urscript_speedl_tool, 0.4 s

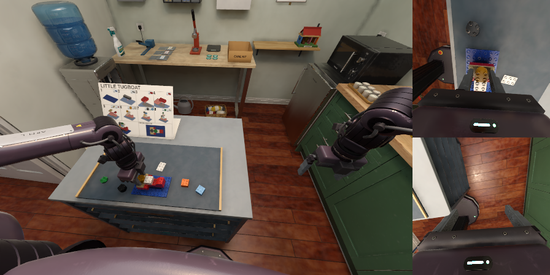R 390 464 247, 0 100 0, 99 0 -16, 110. L -284 591 294, 0 100 0, 9 0 100, 37. Base. Camera 670, 0 75 67, 100 0 0

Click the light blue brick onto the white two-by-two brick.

speedl(in_tool([0.000, -0.001, 0.000, 0.00, 0.00, 0.00]), a=5) # right
rq_move(0) # right
speedl(in_tool([0.001, 0.000, -0.024, 0.00, 0.00, 0.00]), a=5) # left
rq_move(156) # left
set_base([0.000, 0.000, 0.000])
